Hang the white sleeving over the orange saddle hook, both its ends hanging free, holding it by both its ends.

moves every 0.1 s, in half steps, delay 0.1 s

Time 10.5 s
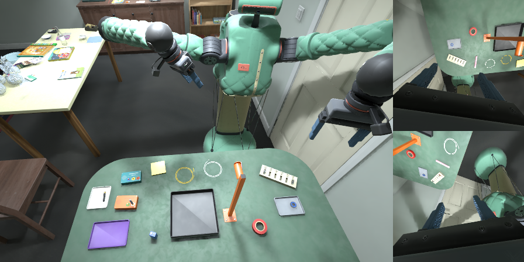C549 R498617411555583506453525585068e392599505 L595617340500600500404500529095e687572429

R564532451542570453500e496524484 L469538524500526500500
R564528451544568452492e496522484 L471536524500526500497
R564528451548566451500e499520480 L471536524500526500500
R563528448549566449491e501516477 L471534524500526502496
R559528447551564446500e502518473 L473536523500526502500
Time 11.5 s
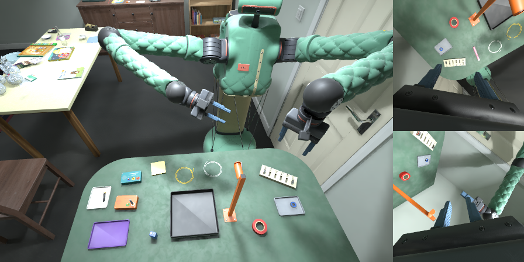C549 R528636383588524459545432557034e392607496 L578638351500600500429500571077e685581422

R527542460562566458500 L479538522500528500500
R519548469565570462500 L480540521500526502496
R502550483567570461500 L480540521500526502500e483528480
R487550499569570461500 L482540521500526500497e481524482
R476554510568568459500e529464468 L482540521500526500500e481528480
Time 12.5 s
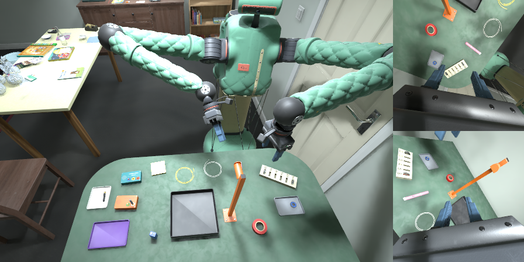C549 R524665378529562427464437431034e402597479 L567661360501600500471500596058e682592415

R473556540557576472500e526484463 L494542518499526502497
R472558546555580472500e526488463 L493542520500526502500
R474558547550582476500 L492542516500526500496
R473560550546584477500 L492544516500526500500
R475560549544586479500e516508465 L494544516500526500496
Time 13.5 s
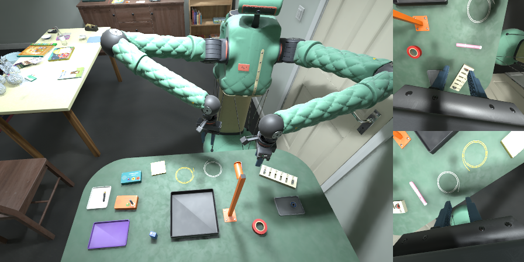C549 R510698402498599489408502538034e408598467 L563686368500600500521500598041e681606410

R498558525517558494500e483586480 L500532510500518500500
R515586503508538498500e512560450 L501530512500518500500
R526600490502524500500e528552436 L504528509499518502496
R525590486500516500500e522564445 L505522505499512502500
R518572491498514500500e517558459 L504516507500510500500
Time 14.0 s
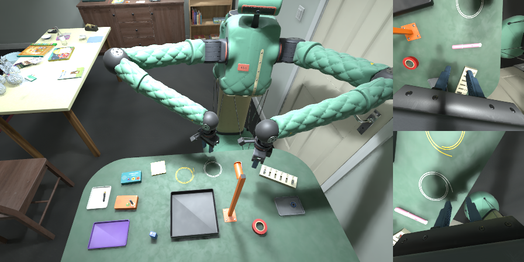C549 R511719404500600500431500572034e407615460 L563695370500600500537500593037e681612409

R511552495498510500500 L500512508500510500500
R508530498498506499500 L500508508
L503502503500502500500
R502498501
R502496501 L502498501
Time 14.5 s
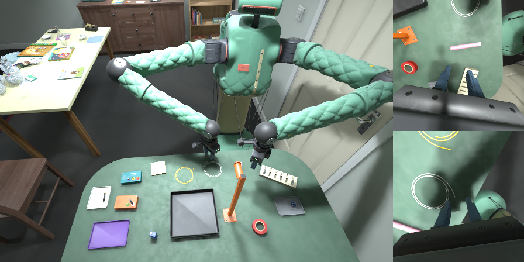C549 R513729403500600500436500577034e409624454 L563698371500600500542500591037e681614408

hold
hold
L502496501
R503494503 L503494503
hold
hold
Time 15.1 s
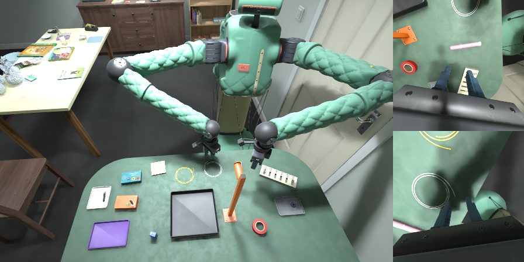C549 R514729403500600500436501577034e409624454 L563698371500600500542500591037e681614408

hold
R502498501500500502484
R502500501
R502504501
R502508501
R502508500 L501496504
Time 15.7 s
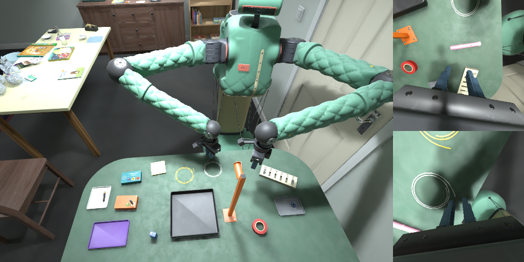C549 R514730403500600500436500577018e410624453 L563698371500600500542500591037e681614408

R502508500502500500500
R502508501e504526491
R502508501e501534494
R502508501e501530494
R502506501e502520493
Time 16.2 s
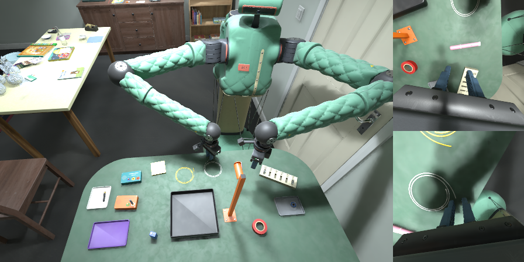C549 R514733403500600501436499577018e410628453 L563698371500600500542500591037e681614408

R503508503e506512490
R503506503
R502504501 L502496501
R500504502
R500504502
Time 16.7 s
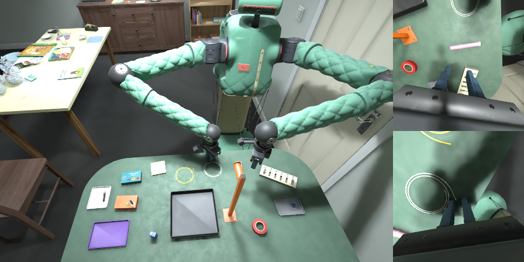C549 R514735403500600501436499577018e410630452 L563698371500600500542500591037e681614408

R500504502
R500496502
hold
R502498501
hold
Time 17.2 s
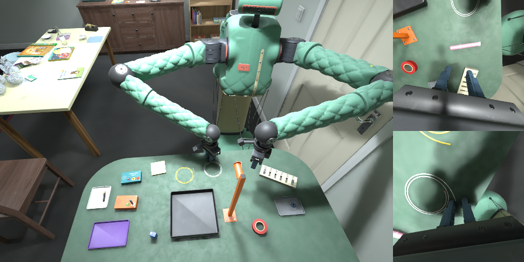C549 R514735403500600501436499577018e410631453 L563698371500600500542500591037e681614408

hold
hold
R498496499
R491496496
R488498495
R488498495498500500482
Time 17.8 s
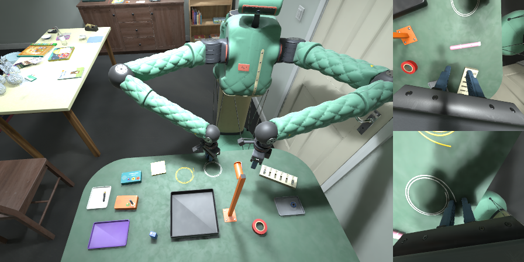C549 R513735402500600501436499577018e409631453 L563698371500600500542500591037e681614408

hold
R498496499
hold
hold
hold
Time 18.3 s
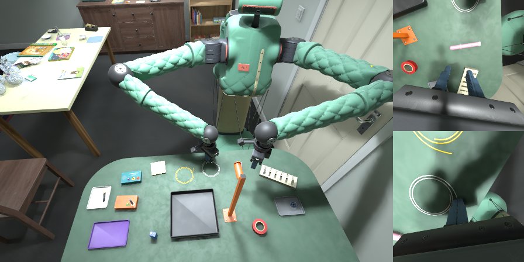C549 R511735401500600500436500577000e408631454 L563698371500600500542500591037e681614408

R498492500500488500500
R494488499500476500500
R488484495500464500500
R486484491500454500500e499492502
R485488489500448500500e500490500 L497502503500500502500
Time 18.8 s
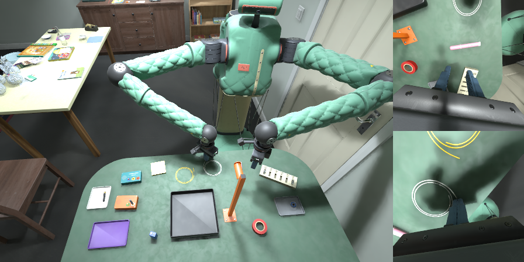C549 R509733400500600500422500563000e407630456 L563698371500600500542500591037e681614408

R487494489498448500500e503496497 L486506503501500504500
R488498486497448503500e503502495 L472514503504500507500
R488498486493448504500e500500498 L457522502505500511500
R490496484490450502500 L451526504505500513500
R492496483492450500500 L451524504505500513500
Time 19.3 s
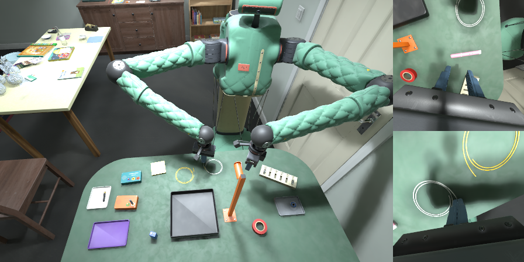C549 R505733396499600496402500519000e406628458 L556702371494600503542500591037e678618406

R494496483492450500500 L452526506505500513500
R494496483490450500500e502500500 L451524504506500515500
R495496481490448500500e500498500 L451526504506500515500e470550487
R497496480491448498500e500502500 L453526503505500513500e466544488
R499498480493448496500e498506500 L451526504505500513500e462546489
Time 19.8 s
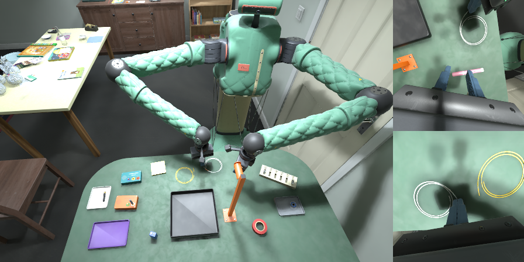C549 R504732390503599489404500472000e405628460 L543709371482598509542500591037e672629403

R500498482493450496500e500506500 L450526504505500513500e464552488
R504496481491448496500e501506498 L451526504505500513500e467554490
R505496480493448496500e504506493 L451524504506500515500e469552489
R507496480492448494500e504508493 L451524504506500515500
R507496480494452493500 L454524505505500513500
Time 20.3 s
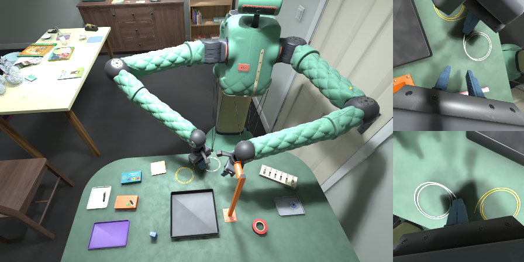C549 R504733384514598486428500431000e403628462 L529717372470594514542500591037e665639401

R506496484495456495500 L460522504505500511500
R507496486497462495500 L466518504504500509500
R508498492497472497500 L476512502502500508500
R507496494497482497500 L482506502501500506500
R504496499498490499500 L491502504
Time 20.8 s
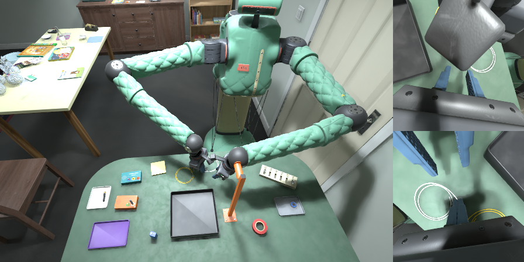C549 R505733380522597489455500411000e403630462 L519723372463591518542500591037e660649400

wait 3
R502496501
hold
L502496501
L504496501
hold
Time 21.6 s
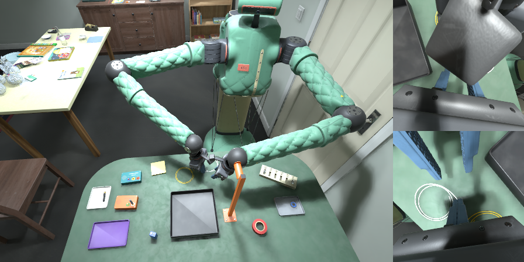C549 R505733380523597489458500409000e403630462 L519723372462591518542500591037e659650400

hold
hold
L500498508500494500500e489500498
L499500513500486500500
L498500519498478500500
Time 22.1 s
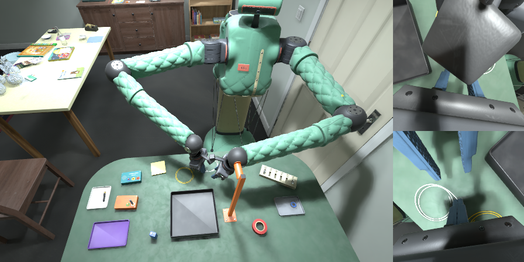C549 R505733380523597489458500409000e403630462 L519723373462591517540500592037e659649400

L497502523499472502500
L498502525500468502500
L497504523500468500500
L497506523500470500500e491486498
Re507500488 L497510523500472500500
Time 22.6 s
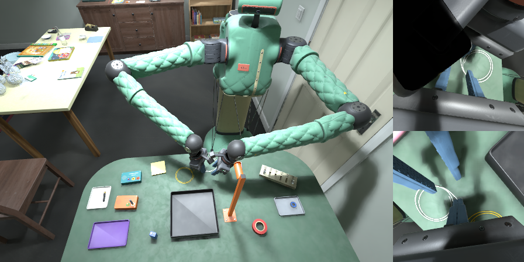C549 R505733380523597489458500409000e403630462 L517725378458591506514500599037e661645400

R500486502 L498522519500478500500
R502474501 L499532513500486500500
R503476503 L502538508
R502480501 L500526502
R502488501 L500512502
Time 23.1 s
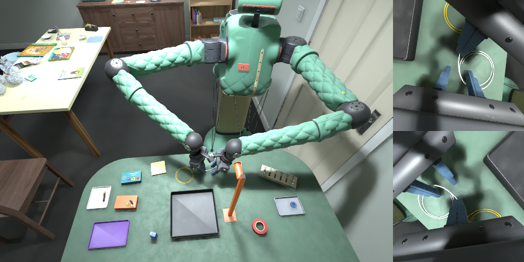C549 R505729380523597489458500409000e403629462 L517732381458591500500500600037e660644400

L501502504
hold
L502496501500500500471
L502496501
hold
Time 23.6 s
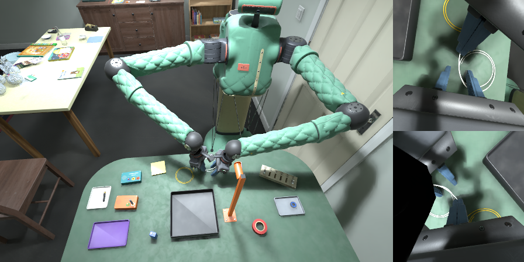C549 R505728380523597489457500409000e403629463 L517734381458591500500500600037e659646400

hold
hold
hold
hold
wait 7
R489488505500496502500
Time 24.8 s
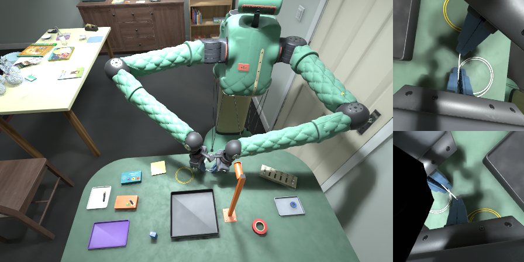C549 R505728380523597489458500409000e403629463 L517734381458591500500500600006e660646400

R475480506502490501500
R457472510503486503500 L500496502498500492500
R444466514501484506500e481494533 L500498502498500482500
R428456516502480508500e481488540 L500498502500500473500
R415450516502476510500 L502500501501500469500
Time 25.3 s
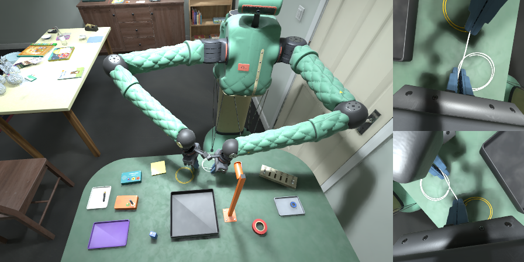C549 R495722382521597493468500405000e399628470 L517734381466594500500500600006e656643399

R412448517503478512500 L502498501500500467500
R410448518503480514500 L503500503500500467500
R405448517504484516500e482496544 L502498501498500467500e422476500
R403450515504488516500e485494541 L502500501499500471500
R404452513502490518500 L502498501500500482500
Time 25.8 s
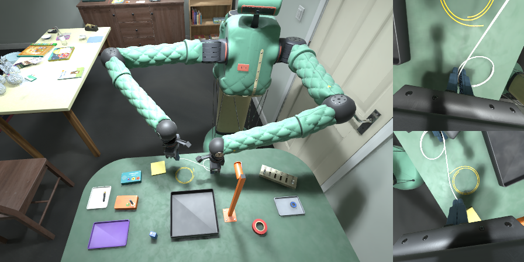C549 R470709386512599498486500401000e391627486 L517735381494600500500500600006e639635398

R402454513503494520500
R400458514503498520500
R398466512502500518500e490504533
R396476513502500516500
R394484513501500514500
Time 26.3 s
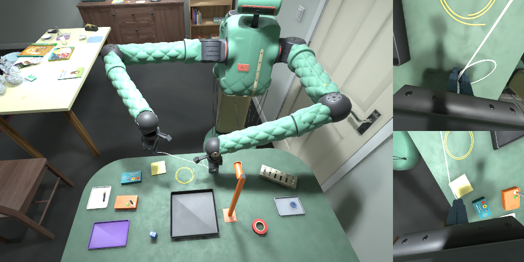C549 R443700389496600501489500401000e387629499 L517735381500600500500500600006e634633398

R394498513
R400510512 L500496502
R402524513500500498500
R408532512499500494500
R408536512499500494500
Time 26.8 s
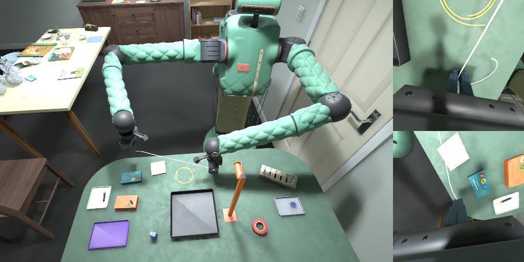C549 R415703392494600501490501401000e384636512 L517735381500600500500500600006e634633398

R410536512499500494500
R407538514499500494500
R408532512499500496500
R416526512500500498500
R434518510500500498500
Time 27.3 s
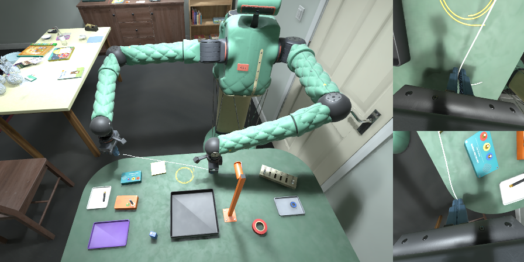C549 R392713395499600501490501401000e382641520 L517735381500600500500500600006e634633398

R450512508
R466506504
R483502504
R495498503
hold
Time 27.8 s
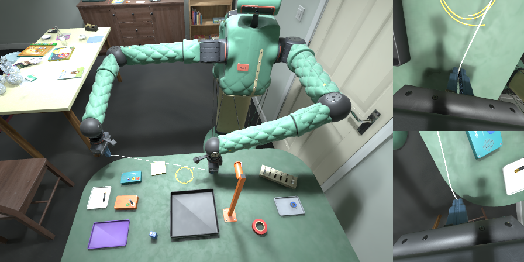C549 R380717396500600501490501401000e382642522 L517735381500600500500500600006e634633398

L502496501500500500495
hold
hold
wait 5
R503494503
hold
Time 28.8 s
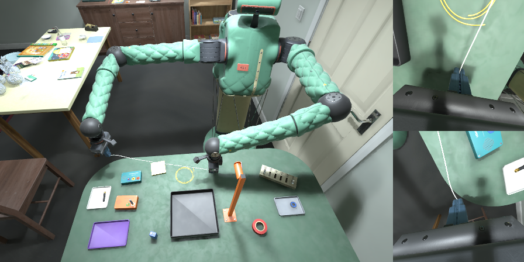C549 R380717396500600501490501401000e382642522 L517735381500600500500500600001e634633398

R503496503
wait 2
R505474497498500500500 L503476497
R509450494 L506450492
R519426493498502500500 L513422485498502500500e505466503
R530410495500504500500 L522404480500504500500e515456504
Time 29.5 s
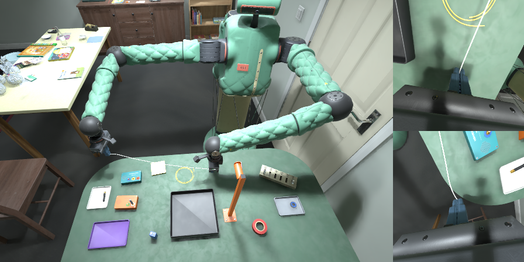C549 R380712395500600500490500401000e382642522 L517730380500600500500500600001e635631399

R543408500500504500500 L536398479500506500500e528456506
R553412506500506500500 L547400480500508500500e539460507
R561420512500506500500 L555406482500510500500e543464508
R567426515500506500500 L562412483500510500500e552466510
R574434517502508500500 L570414483500512500500e554468512
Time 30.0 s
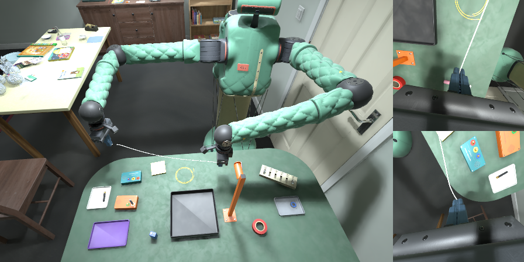C549 R392690395500600499485499401000e382641523 L527705375500600499506501600001e647616401

R578436518502508500500 L574420482502512500500e555470513
R579438512500508500500 L572422476500510500500
R578438506500506498500 L570422473500510500500
R578438500500506498500 L572420466500510500500
R577438494502506500500e508464455 L570424465500508500500e541480515
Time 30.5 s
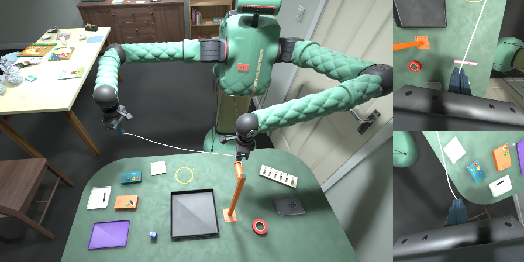C549 R410675398499600499479499402000e382638521 L543686370499600499516501599001e666606406

R575436488502506500500e510456448 L569424461500508498500e532478515
R572434484500506500500 L566424459500508498500e528482514
R571438481500506500500 L567424455500508500500e526486512
R570438477500506500500 L565426453500508500500e519488510
R571436470 L564426451500506500500e514488509
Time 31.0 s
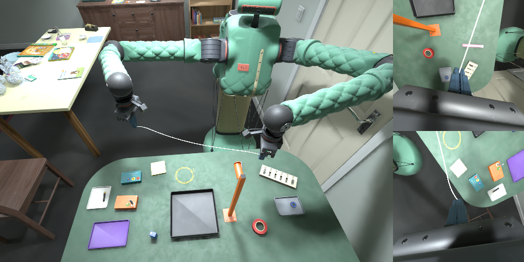C549 R431658395499600500473499404000e385629510 L563665357499600500524501597001e678600411

R570436467500504498500 L564428449500506500500e510490508
R567438463500504498500 L563430446500506500500e505492505
R568440459500504500500 L564432441500506498500e498496500
R564446451500504500500 L559438436500504498500e487496497
R562450444 L557442429500504500500e480498495
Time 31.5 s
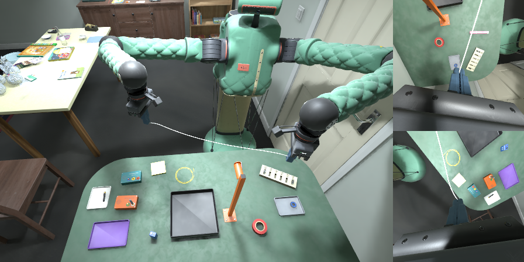C549 R449642385500600500469500405000e391615494 L579646343500600500530500595001e685595415

R558456432500502500500 L553452421498504500500e468502487
R551464424 L548464418e458508481
R539476423 L538476421e449512477
R527486432 L526488430e442516473
R512496450 L514496449
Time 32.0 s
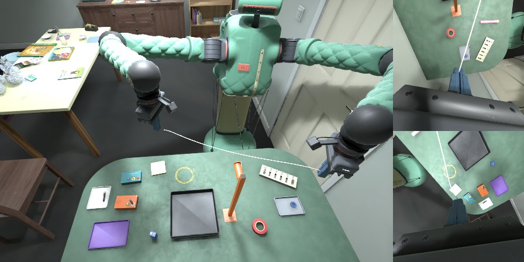C549 R462633366500600501467500405000e402603475 L592636321499600500532500595001e680594414

R508498465 L506498466
R504498485 L504498485
L503498497
R503496503
hold
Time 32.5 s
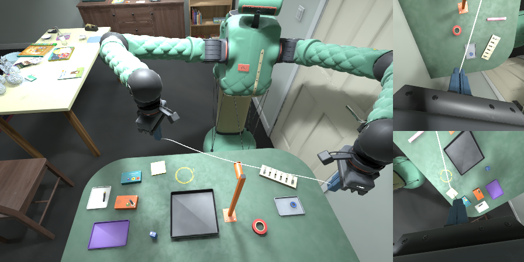C549 R464633357500600500468500405000e406601468 L594636312500600500532500595001e675596412

hold
hold
R500498502 L500500502
R500498502 L499498502
hold
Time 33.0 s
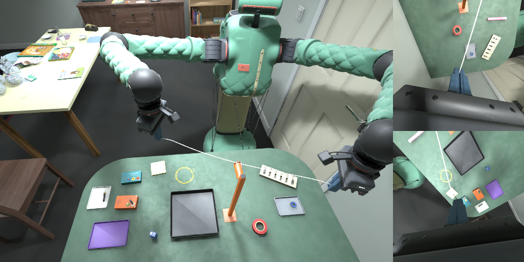C549 R464633357500600500467500405000e406601468 L594636312500600499532501595001e675596411

R501496504
hold
L503498503
hold
R502506501 L503508503
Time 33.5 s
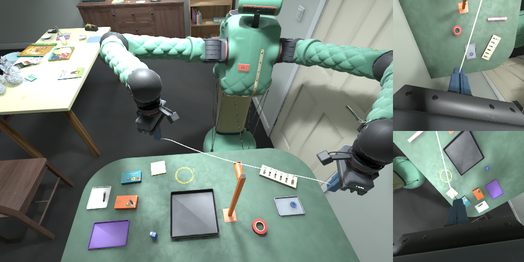C549 R464633357500600500467500405000e406601468 L594636312500600499532501595001e675596411

R502526501 L503526503502500500500
R502550501 L502552501e481534482
R502574501 L500574500e488542482
R505586503 L500584502e491548482
R509592502498500499500 L499586504500500502500e493552481
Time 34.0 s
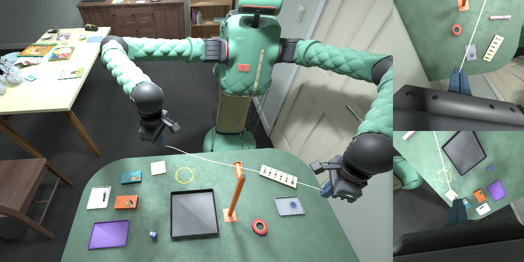C549 R464643357500600500467500405000e405605468 L594646312500600500532500595001e676600410

R513590501497500497500 L496580507501500504500e491552482
R516590498496500493500 L490578509502500508500e491556482
R524588496495500489500 L484576510503500512500e491562482
R529586493495500487500 L478574511503500514500e489562482
R535582492494500485500 L473572515506500515500e488560484
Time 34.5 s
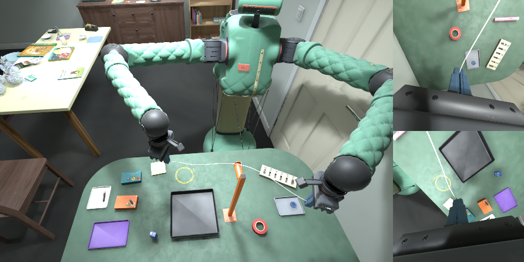C549 R468671356506600497467499405000e402614468 L590671314494600502532500595001e679612408

R541584490493500481500 L467572516507500519500
R546578487493500479500e508538473 L463568517507500521500
R552578485492500477500e511536470 L457568519508500523500
R560572483492500477500 L451562520508500523500
R563566481490500476500 L448556523508500525500
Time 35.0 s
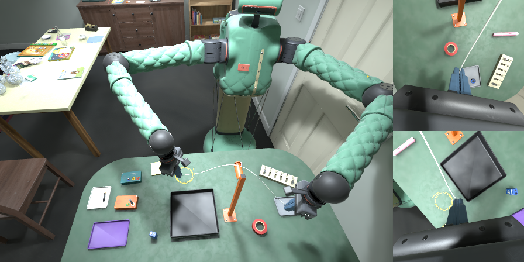C549 R480693352523597492467500405000e402623466 L580690317477597509532499595001e681626406

R570562477489500472500 L443552526509500527500e481574490
R571556472489500470500 L442550531509500529500e484572492
R576550467489500470500e516528471 L439544535509500531500e484576494
R577544463489500470500e528552454 L440538539510500533500e485582496
R582536457488500468500e531566451 L434532543510500535500e485582499
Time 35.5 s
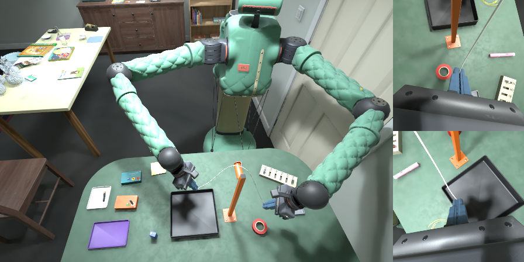C549 R498710344547587483467500405000e405633459 L564704325453587517533499595001e681643405

R582530457488500466500e532568453 L434526541510500535500e484550500
R580522464488500468500 L435520538512500532500e473580498
R568512473490502474500 L445508530509500527500
R555508482490502478500 L457510525507500521500
R543498490492500483500 L466498514504500517500
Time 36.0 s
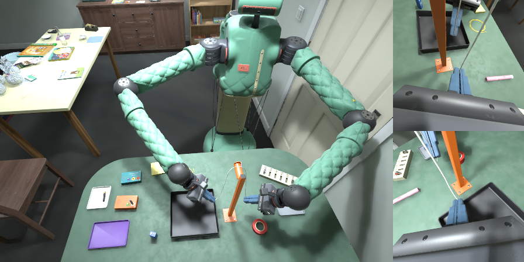C549 R517717335568569476467500406000e410647451 L547710334432569524533500594001e680661406

R526498498495500489500e516524482 L480500511505500511500
R512496499e515516484
hold
R502496501
hold
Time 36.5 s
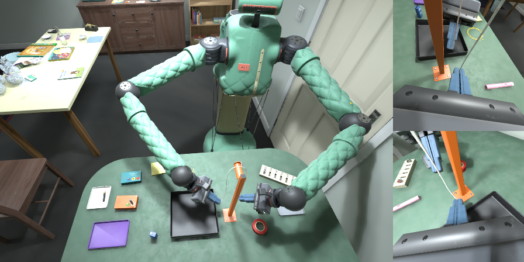C549 R522717333572564474467500406000e412651450 L543710335428564526533499594001e678666406

hold
L502494501
R503494503
R505492503 L505494503
hold
R502496501 L502496501
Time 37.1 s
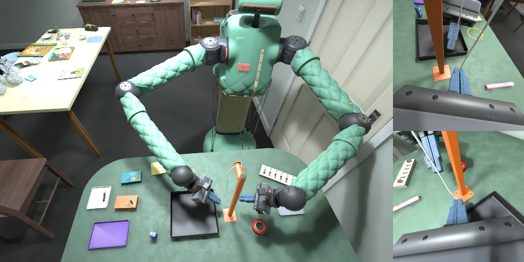C549 R522717333573564474467500406000e412651450 L543710335428564526533499594001e678666406

L500496502
R500496502500500500540 L500496502498500500539
hold
L502496501500500500500
hold
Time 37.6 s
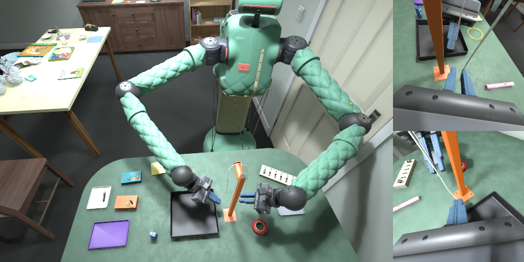C549 R522717333573564474467500406000e412652450 L544710335428564525533500594024e678666406

hold
hold
hold
hold
R500494502500500502500 L505494503
